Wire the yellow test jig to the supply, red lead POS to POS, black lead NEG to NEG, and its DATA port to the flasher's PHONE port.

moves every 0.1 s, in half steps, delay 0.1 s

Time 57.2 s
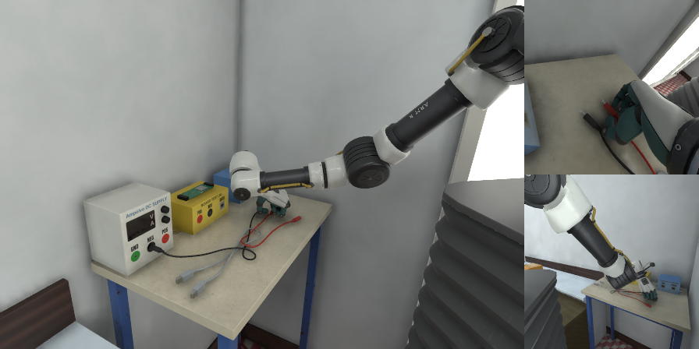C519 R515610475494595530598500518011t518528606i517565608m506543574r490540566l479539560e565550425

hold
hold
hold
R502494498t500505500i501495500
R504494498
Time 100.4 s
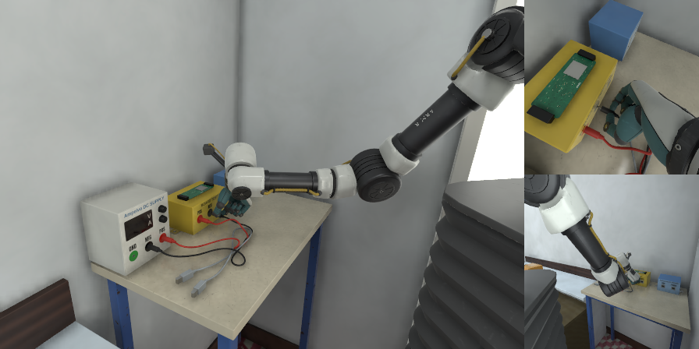C519 R475602450454588494540527588001t518535607i519556609m506545563r490542556l478542551e567555418

R474490504i505477483
R476490502t504522483i505477482
hold
R482490501t506521485i506476480
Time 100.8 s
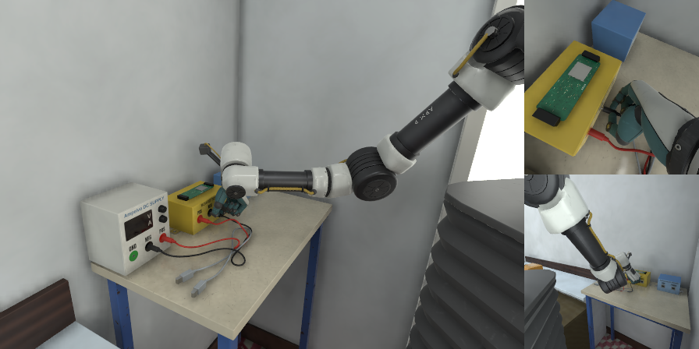C519 R474602451454589494541527587000t515537605i518557609m506545563r490543556l478542551e565554417

hold
hold
hold
hold
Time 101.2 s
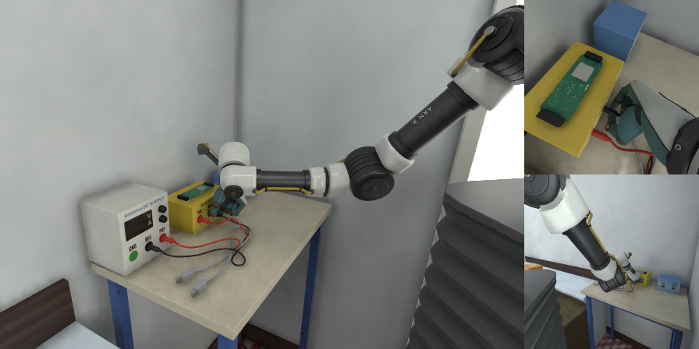C519 R473602451454589494541527587000t516536606i518556609m506545563r490543556l478542551e564554417

R496494498t502512493i503486491
R500496498t499500500i500499500
Rt500498500i500502500
R502498498t500496500i500504500
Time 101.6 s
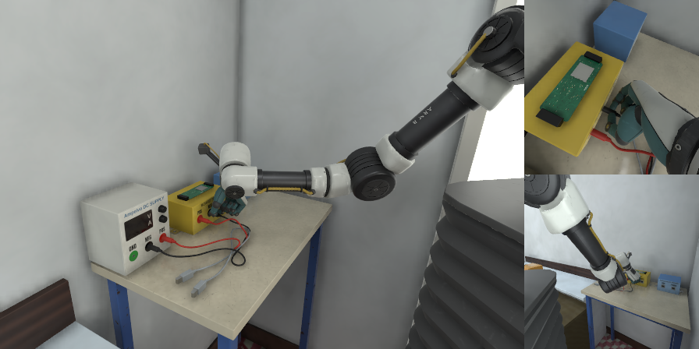C519 R473602451453588494540527588002t515535606i518558609m506545563r490543556l478542551e565554417

R508500493t501492501i499509499m500499503r500499502l500499501
R517500487i499509498m500499506r500498504l500500503
R523498484t501497501i499505499r500499503l500499503
R523498484t501501500i500500499m500500506r500499506l501498506
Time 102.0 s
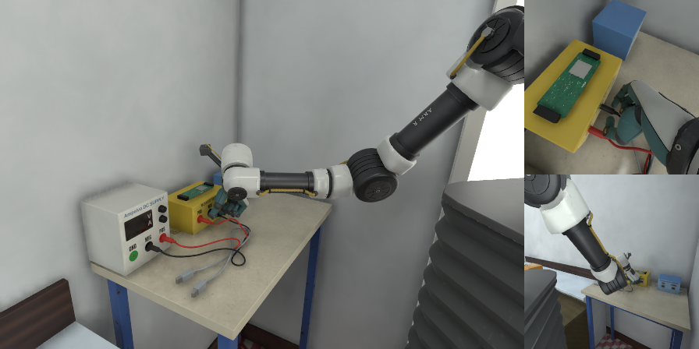C519 R476602449453588494540527588012t516528607i517566608m506544568r490541560l478541554e568555418

R515496491i500498500m500500506r500499505
Rr500499505l500500503
R502496498m500500502l500500502
Rm500500501r500500502
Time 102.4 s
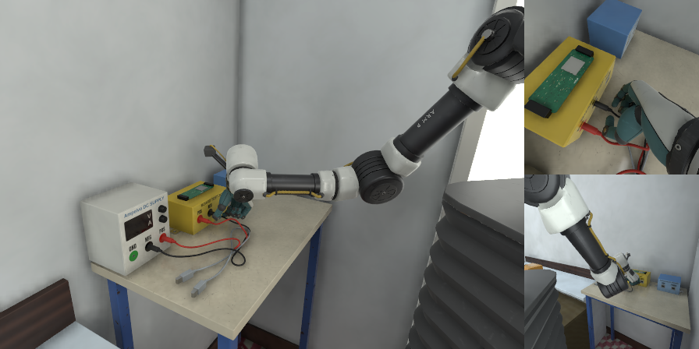C519 R477602448454588494540527588010t517530607i517565608m506544573r490540565l478540558e570556418

hold
Rm500500501
hold
R500498500l500500501
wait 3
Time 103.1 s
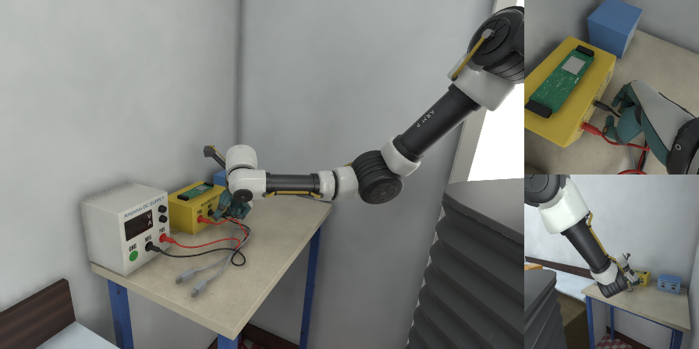C519 R477603448453588494540527588009t517530606i517565608m506544574r490540566l478539560e569556418

R498494500t501505500i501495500
R494494502
Rt500504500i500495500
Rt500502500i500495500
Ri501495500
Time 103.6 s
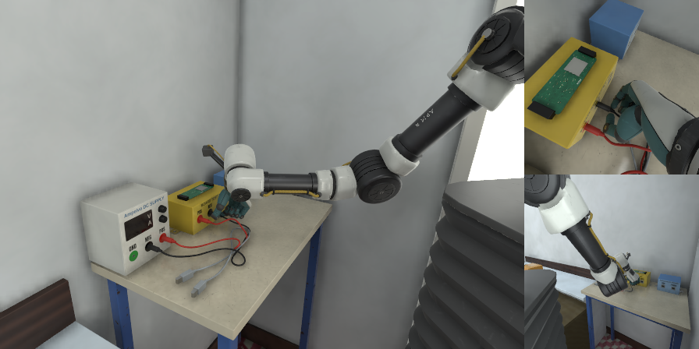C519 R476602449454588494540527588002t518534607i518560608m506544574r490540566l478539560e568556418

Rt500501500i500499500
Rt500502500
Rt500503500
Rt500503500i500501500
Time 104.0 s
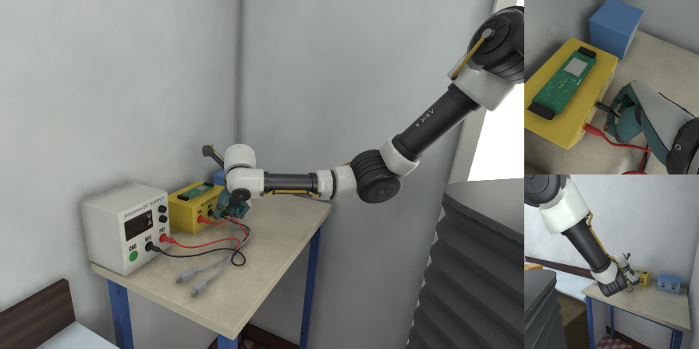C519 R476602449453588494540527588000t518537607i518558608m506544574r490540566l478539560e569556418

Rt500503500
Rt500501500
Rt500504497i501494497m500500499r500500499l501500499
Rt501507495i502490495m500500497r500500497l501500497
R498496500
R494494500m500500497r500500497
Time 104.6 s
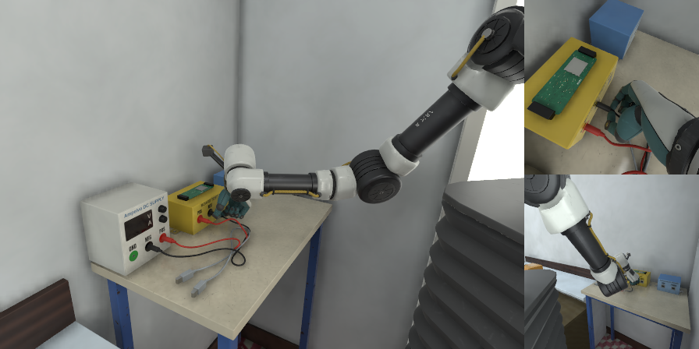C519 R476602449454588494540527588000t518538606i519558608m506544572r490540564l479539558e568556418

R488492503t501508495i501491495m500500497r500500497l500500498
R484492505t502510494i502489493m500500497l501500498
R484492505t502512493i502487493m500500497r500500497l501500498
Rt503514492i503486492m500500497r500500497l500501498
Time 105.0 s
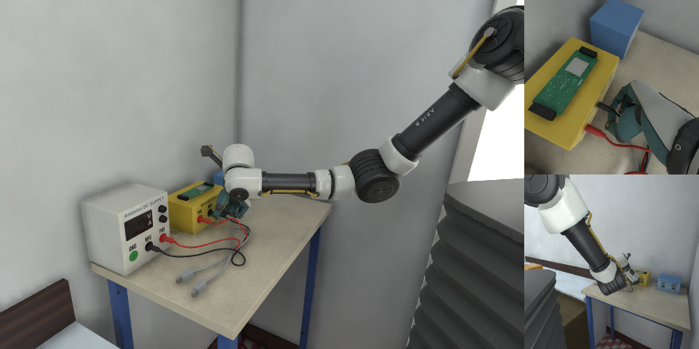C519 R475603449454589494540527587000t517539606i521558608m506544568r491540561l479539555e567555417

Rt503515490i502484490m500500497l500500498
Rt503517489i500482488m500500497r499501497l500500498
Rm500500497l500501498
R490492501t505517490l500501498
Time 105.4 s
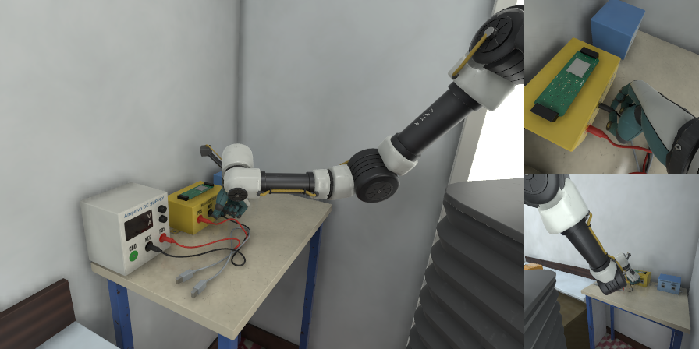C519 R475602449454588494540527588000t515539605i519557608m507544564r490541558l479540553e567555417

R486490503m500501498r500501499
R482490503
R480490505r500501499l500501499
R478488506
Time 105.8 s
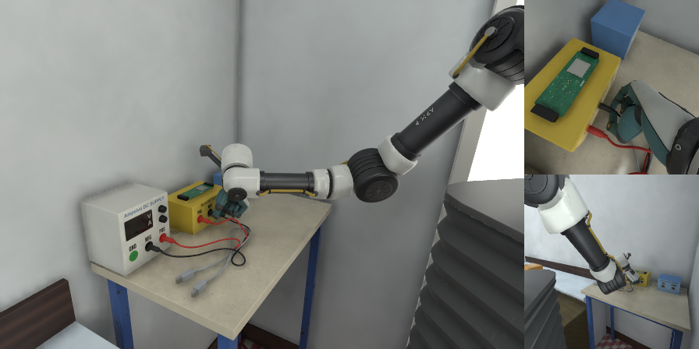C519 R474603450454589494540527587000t514539605i519557608m507545563r490541557l478541551e566555417

R478488506
Rr500502499
hold
hold
R490492501t507514491i503484490m500500501r500500501l500500501
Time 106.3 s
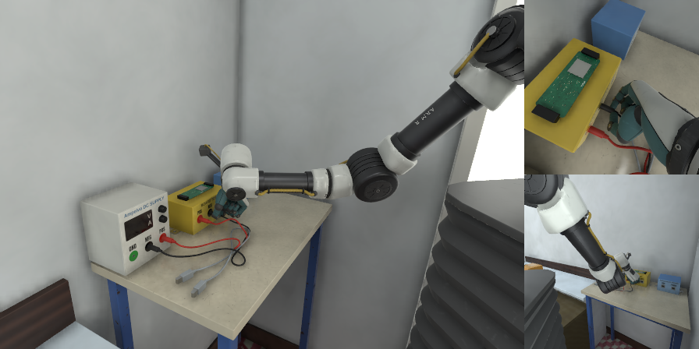C519 R474602450454589494541527587000t513539605i519558608m507545563r490543555l478542551e565554416

R500494498t505505497i501493495m500499505r500498504l500500503
R502496498t504495501i499503499m500501507r500498508l501498506
R500492498t503491503i499507501m500499509r500498508l501498507
R510482495t504490504i499508501m500499507
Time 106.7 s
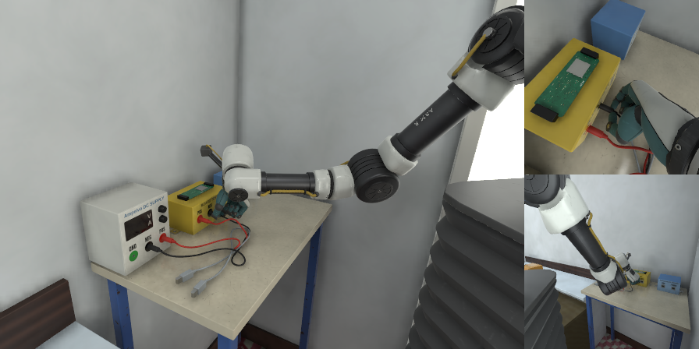C519 R474602450453588494540527588003t516535606i518560607m507545569r490541563l479540556e567555417

R521470488t502492502r500499503l500499503
R526460466496502500500t501497499i500502500
R514454443492504501500t500500498m500500501r500500501
R492458420488506499500i500499500
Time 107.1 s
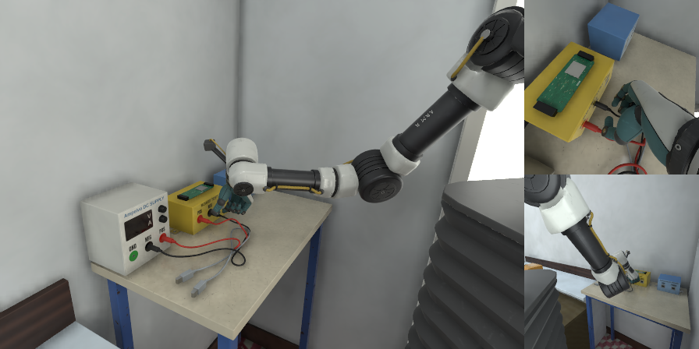C519 R477596444453588492541529587011t518528607i518566608m507543574r490540565l479539559e570556418

R471466410486508499500
R459480407484508497500
R453492411486508499500
R452504419486506499500
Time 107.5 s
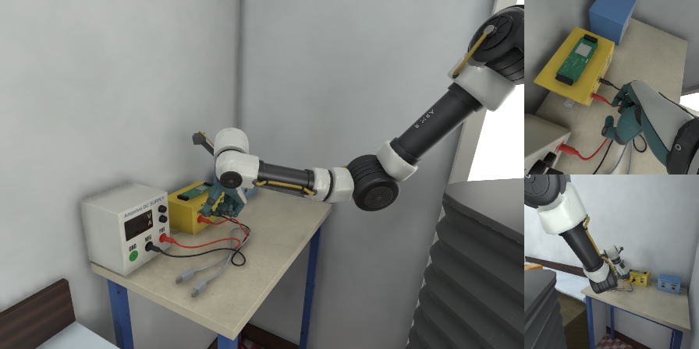C519 R470592427453587486545537581011t518529606i518565608m507543574r490540566l479539559e561556405

R450512426488506499500
R451518435488506499500
R452522445490506501500
R455526467494504500500
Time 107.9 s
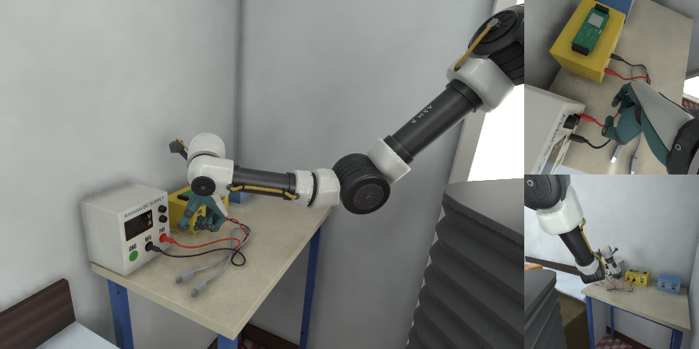C519 R460596414453586481549543576011t518529606i518565608m507543574r490540566l479539559e550551394

R459528485
R468526498
R478520500
hold
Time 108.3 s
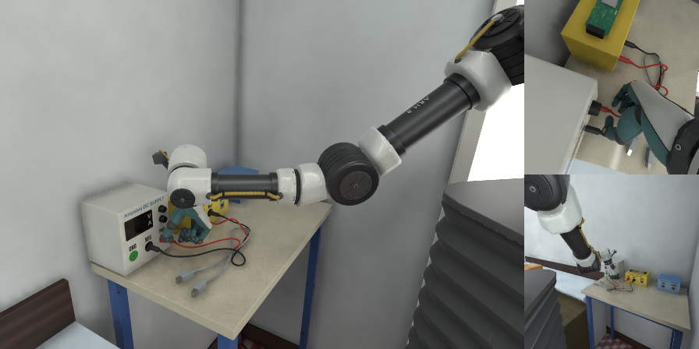C519 R453602412453586481549544575011t518529606i518565608m507543574r490540566l479539559e543544390

hold
R504496498
hold
hold
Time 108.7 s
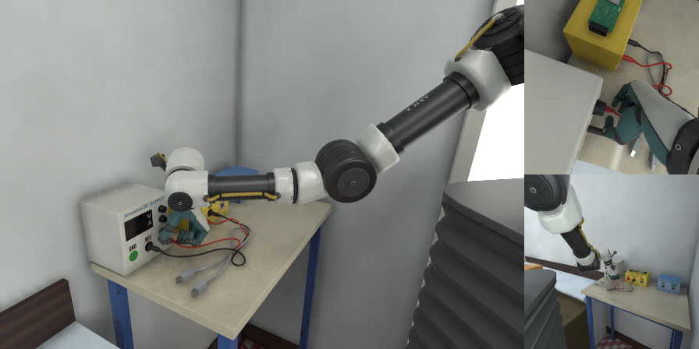C519 R453602412453586481549544575011t518529606i518565608m507543574r490540566l479539559e543544390

hold
Rt500505500i501495500
R504498500
Ri501495500
Ri500495500
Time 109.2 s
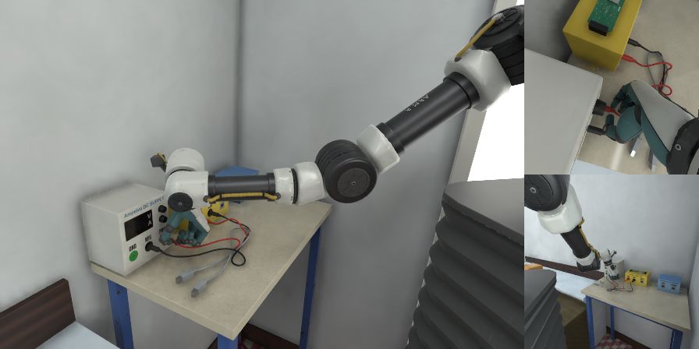C519 R453602412453586481549544575004t518533606i519560608m507543574r490540566l479539559e543544390

Rt499501500i500495500
Rt499502500i500495500
Rt500503500i501495500
Rt500503500i500500499
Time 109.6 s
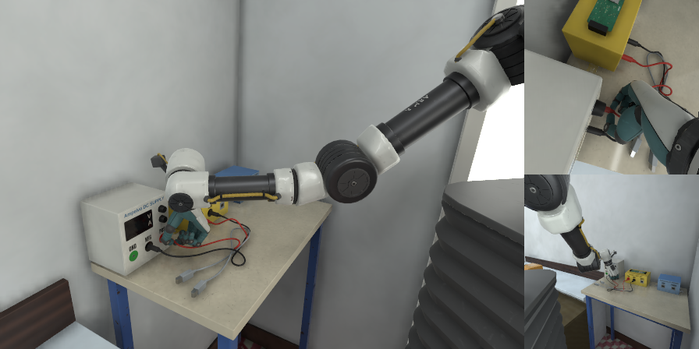C519 R453602413453586481549544575000t517535606i519555609m507543574r490540566l479539559e543544390

Rt500503500
Rt501505497i501493496m500500499r500500499l500500499
Rt502511493i503486492m500500497r500500497l501500498
Rt502516489i504481488l501500497
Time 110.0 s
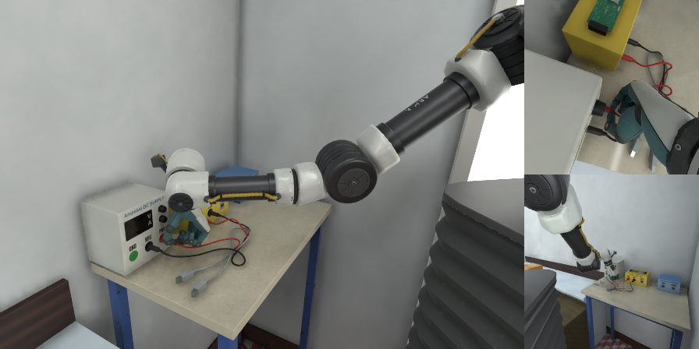C519 R453603412453586481549544575000t518537606i519554607m507543573r490540565l479539558e543544390

R502494500m500500497r500500497
R502494500t502516490m500500497r500500497l501500497
Rm500500497
R502492502m500500497r500500497l500500498
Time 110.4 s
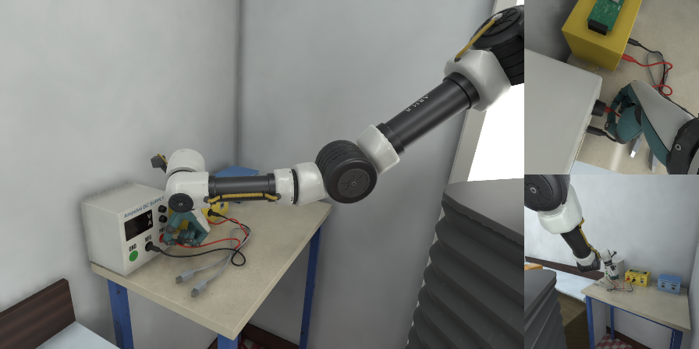C519 R453603412453586481549544575000t518538605i519553607m507544569r491540561l479539555e543544390

Rt502516490m500500497r500500497l500500498
hold
R502492500i504483489m500500497r499501498l500501498
hold
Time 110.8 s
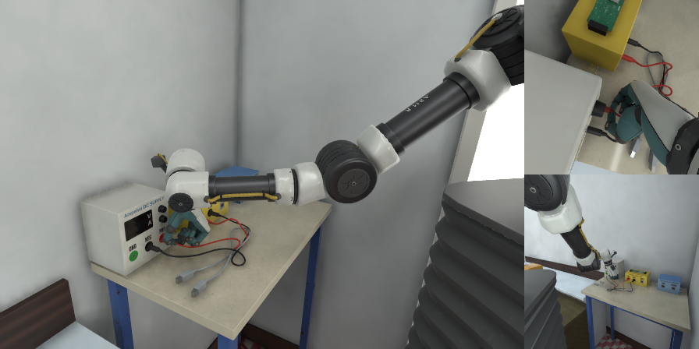C519 R453603413453586481549544575000t517538606i519553607m507544566r490540558l479539553e543544390

hold
R498490502t503517489i504482488m500501498r500501499l500501499
R492490505
R486488507
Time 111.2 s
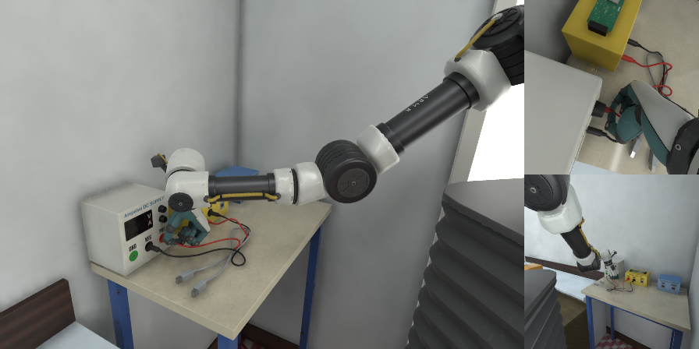C519 R453602413453586481550544575000t516538606i519553608m507544563r490542557l478541552e542543390

R484486507r500501499l500501499
R484486507
hold
hold
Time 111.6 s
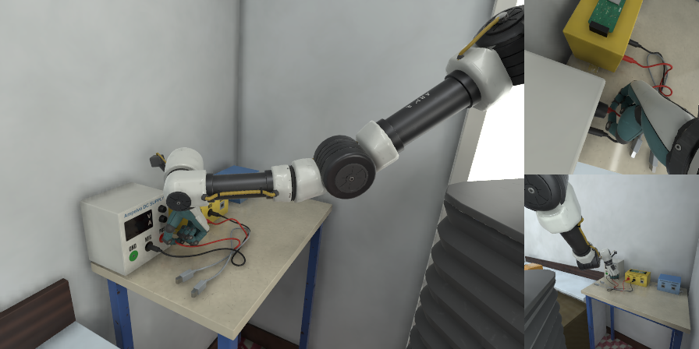C519 R452602413454586481550543575000t516538605i519553608m507545563r490542556l478542551e541542390

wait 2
R484486505
R480486505
R478486506
R477484508
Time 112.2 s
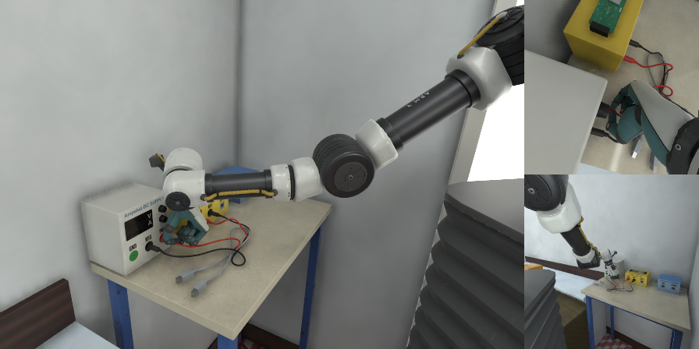C519 R452603413454587481550543575000t515538605i519554608m507545563r490542556l478542551e540541390

R477484508
hold
R477484508
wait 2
R488488505t504514492i503484489l500500501
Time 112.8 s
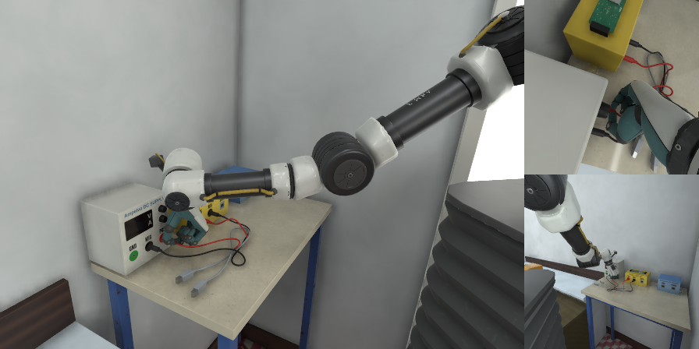C519 R452603413454587481550543575000t515538605i519554608m507545563r490542556l478542551e540540390

R500492502t503501498i501498496m500499505r500498502l500500503
R500494502t501488501i498515499m499501507r500499505l501498506
R502492502t500484501i497521500m499499510r500498509l501498507
R512480499t500481501i497522500
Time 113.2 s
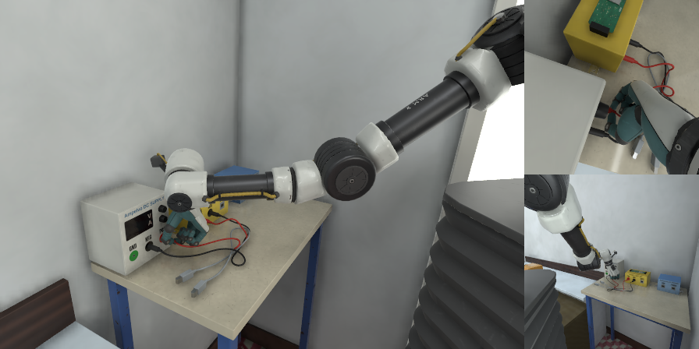C519 R451602414452586481549544575010t516529606i518565607m506544570r490541561l479540556e542543391

R532472494500496498500t500488501i498510500m500499504l500499503
R543460487506486498500t500495500i500502500r500500502
R547458480512476495500m500500501
R538464475518468495500t500501500
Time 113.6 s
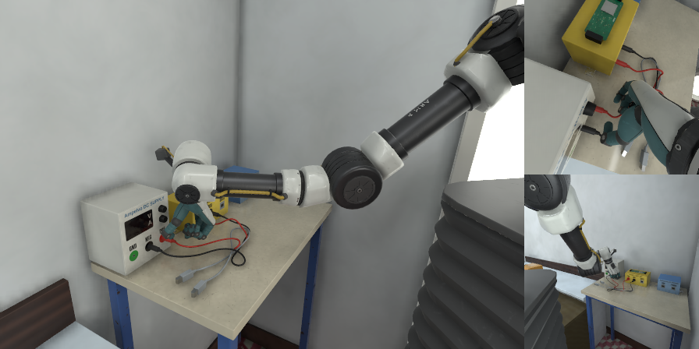C519 R458596412455587480544540580026t516518606i516575608m506543574r490540566l478539559e549550392

R528472474519464493500
R522478472519462493500
R520478472519462493500
R522478472520462495500
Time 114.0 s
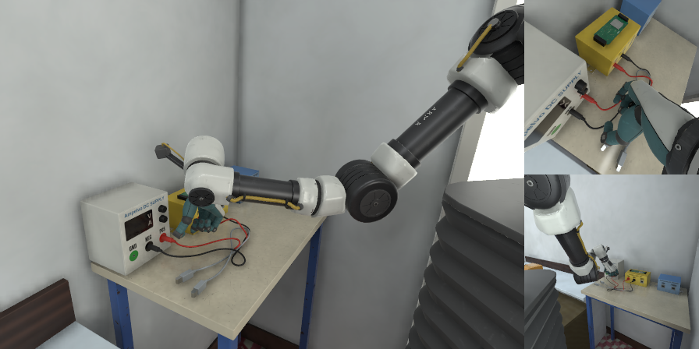C519 R463592407465592482524528593025t516519606i516575608m506543574r490540566l478539559e554554388

R522476472520462495500
R522478472520462495500
R520478474520462495500
R520480476518466495500
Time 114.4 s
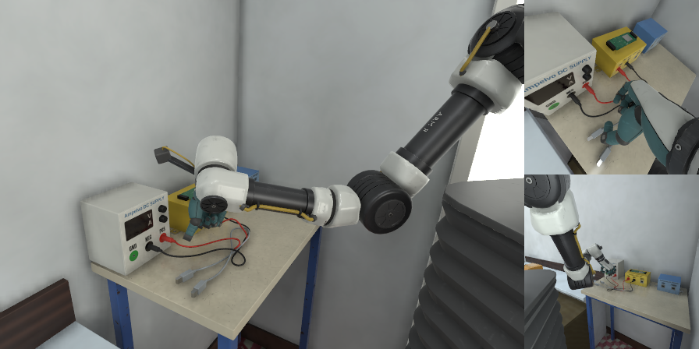C519 R467588402472595486500514599025t516519606i516575608m506543574r490540566l478539559e560558384

R517482481514472495500
R511488487510484497500
hold
hold
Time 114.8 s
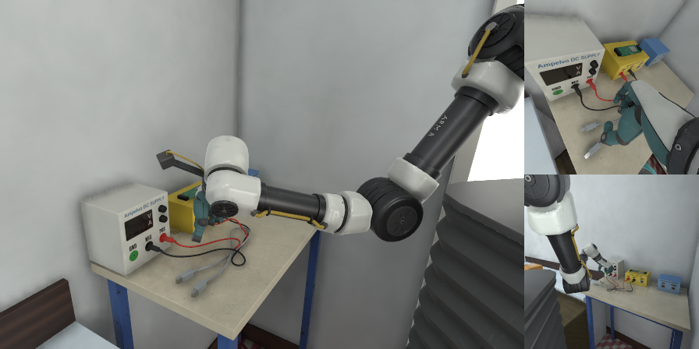C519 R469586400476597490487507599025t516519606i516575608m506543574r490540566l478539559e562559382

hold
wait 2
R502498496
hold
hold
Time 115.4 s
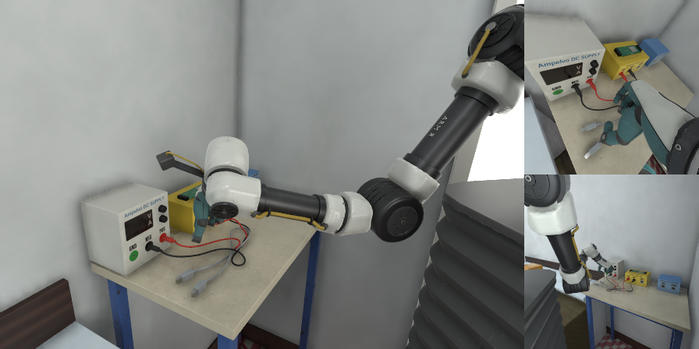C519 R469587399476597490488507599025t516519606i516575608m506543574r490540566l478539559e562559382

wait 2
Rt501499504i500503506m500500504
Rt503491512i501513514m499504521
R504498500t501481517i502524516m499525542
Rt498473512i504526509m500549544
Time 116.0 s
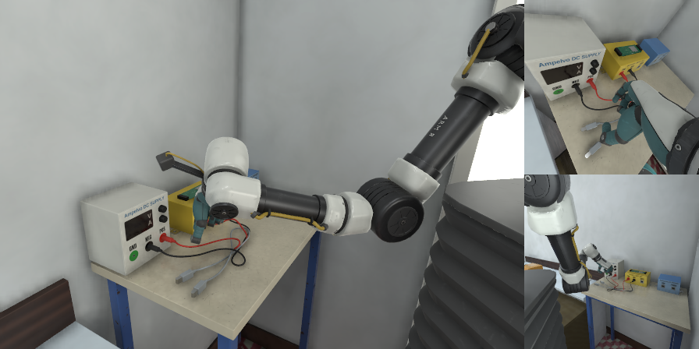C519 R469587399476597490488507599042t518511618i517589622m505547596r490540566l478539559e562559382

Rt500478505i505514503m501558529
Rt498487500i503507500m501534510
R502496498i504502500m501520501
hold
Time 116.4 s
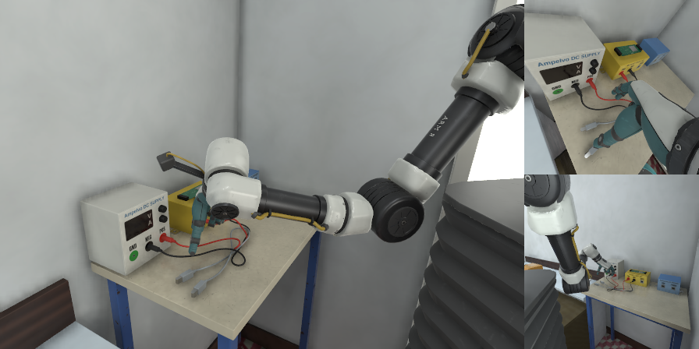C519 R469587400476597490488507599096t516488623i522605624m506600626r490540566l478539559e563559382

hold
R504498494500490500500t500505501i500493501m500494499
R505500490502478500500t500511501i500484501m500489500
R509504485504466500500t500515501m500488500
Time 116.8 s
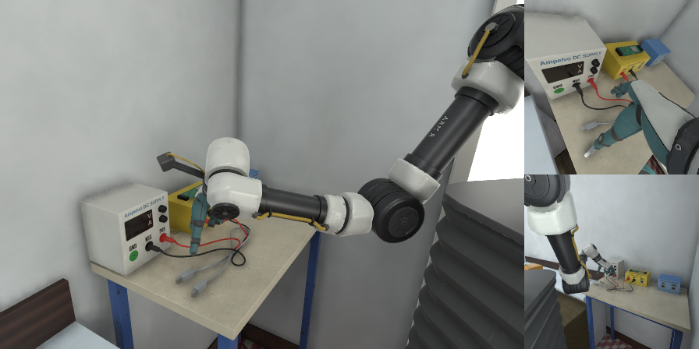C519 R470587399477597489481507598090t516493624i523598625m506599625r490540566l478539559e564560382

R511504483504462500500t499513500i500488500m500488500
R511506481504460498500t499512500i500488500m500488500
R511506481504460500500t500512500i500488500m500488500
R511506481504458500500t500513500i500488500m500488500
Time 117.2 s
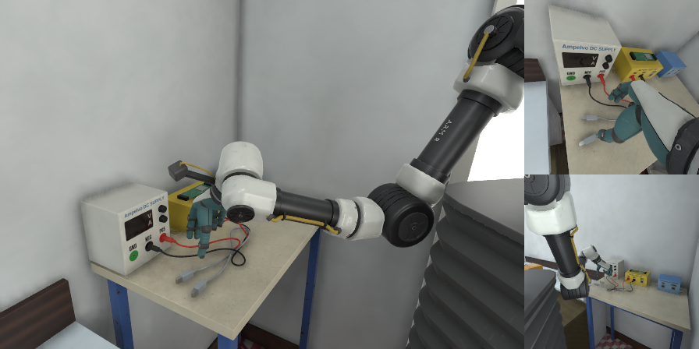C519 R471589395481597486457505590059t515509624i524581625m506585625r490540566l478539559e569563383

R511506481504458500500t500511500i500488500m500488500
R509504481504458500500t500510500i500488500m500488500
R509506481504460500500t500509500i500493500m500488500
R509504481504460500500t500510500i500494500m500495500
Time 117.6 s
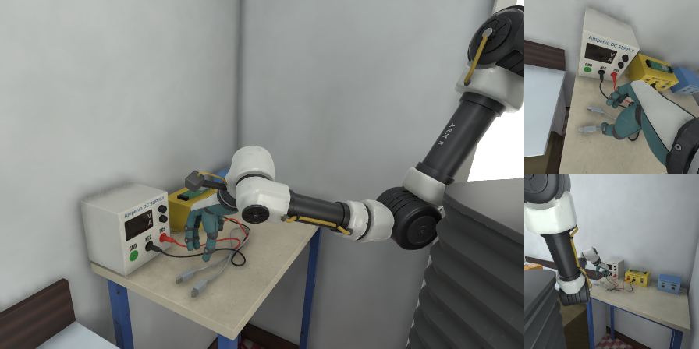C519 R473591391486598484431502573029t515524625i524567625m506568626r490540566l478539559e574565385

R511506481504460500500t500503500m500495500
R511506481504458500500t500504500m500497500
R511506481504460500500t500503499i500497499m500496499
R509504483504464500500t501512497i499494498m500494498r500501498l501500498
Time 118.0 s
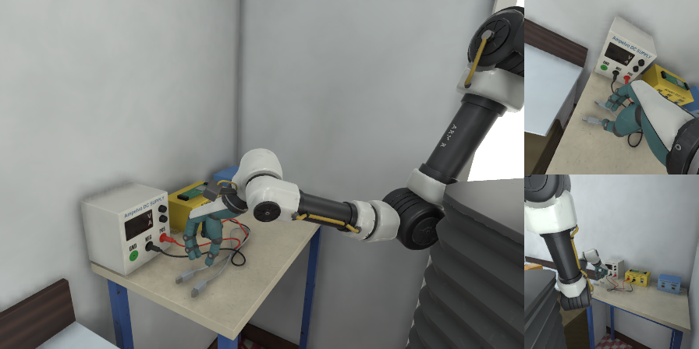C519 R475593388491598484416501554021t515528624i524564625m506565625r490540566l478539559e578566388

R507502485504470500500t500501500i500501500m500499500r500501500l501500501
R505502492502482500500i500502501m500501501
Rr500500501
hold
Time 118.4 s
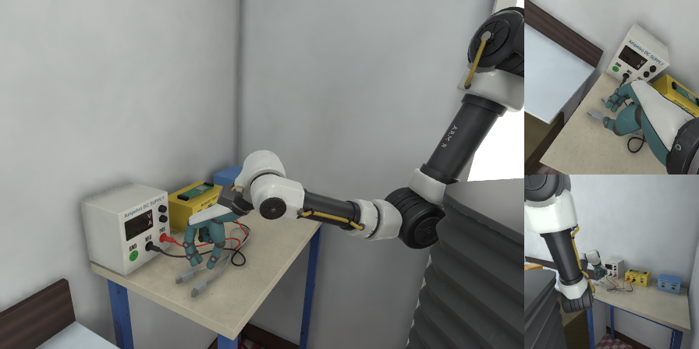C519 R476594387493598484409500542020t515529624i524564626m506564625r490541566l479539560e579566389

hold
R497510492
R495524484
R495540480
R495542484
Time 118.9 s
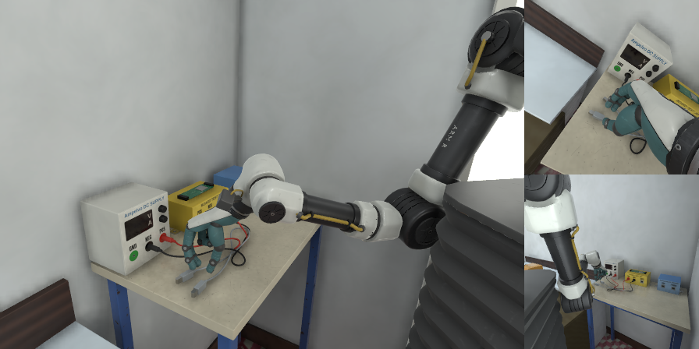C519 R475597385493598484409501542020t515529624i524564626m506564626r490541566l479539560e579567387

R499540490
R502530496
R502516498
hold
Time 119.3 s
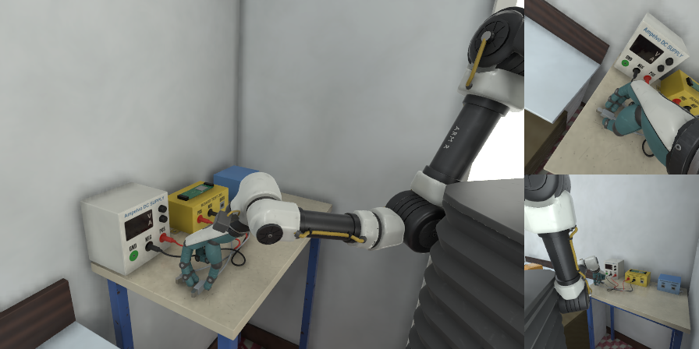C519 R474604384493598484409501542020t515529624i524564626m506564626r490541566l479539560e580567386

hold
R502496498
hold
Rt500506500i500494500m500495500
hold
Ri500494500m500494500
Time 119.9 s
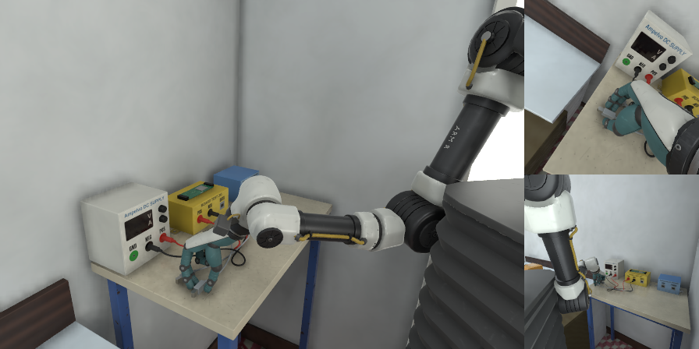C519 R474605384493598484409501542015t515532625i524562626m506562626r490541566l479539560e580567386

Rt500505500i500494500m500494500
Rt501506498i499496498m500497498l500500499
Rt502520492i498490496m499492495r500500498l500500498
Rt504532485i497485493m499487492r500500497l500500497
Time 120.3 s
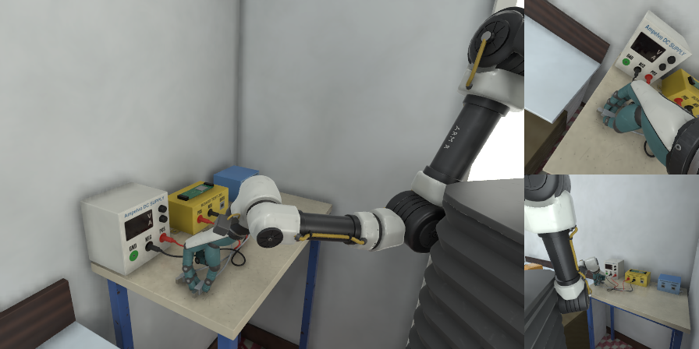C519 R474605384493598484409500542009t515534625i524558626m506558626r490541566l479539559e580567386

Rt504534483i497483493m499485492
Rm499484492r500500497l501500497
Rr500500497
Ri497482492l501501498
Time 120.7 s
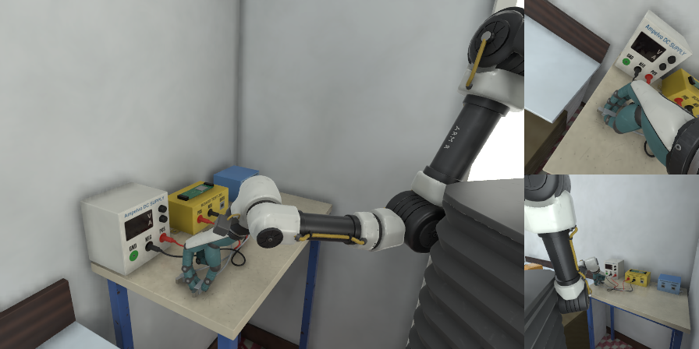C519 R474605384493598484409501542007t515536624i524558626m505558625r490541562l479539556e580567386

Rr500500497l500500498
hold
Rt504532484r499500497l500500498
hold
